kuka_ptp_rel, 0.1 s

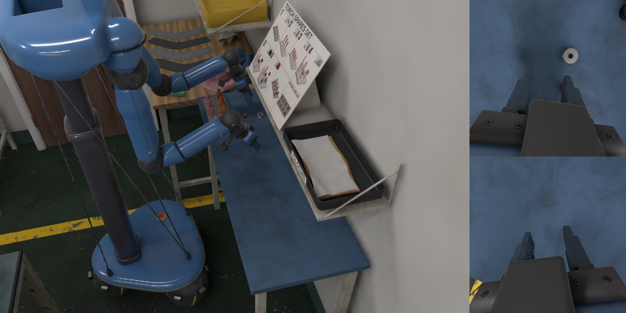R joints -1 -5 116 12 -83 -23, 495 -161 69, 46 22 -86, 43 -90 0, 47. L joints -6 17 93 5 -91 -13, 604 143 76, 32 -12 -94, -34 -94 1, 46. Torso joints 702. Base. Camera 18 -1366 1196, 23 70 -68, 94 -35 -4

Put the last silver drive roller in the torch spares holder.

R: PTP_REL {A1 2.43, A2 1.32, A3 -1.96, A4 0.22, A5 0.29, A6 -0.89}
L: PTP_REL {A1 -0.51, A2 0.46, A3 -1.10, A4 -0.16, A5 0.66, A6 0.43}
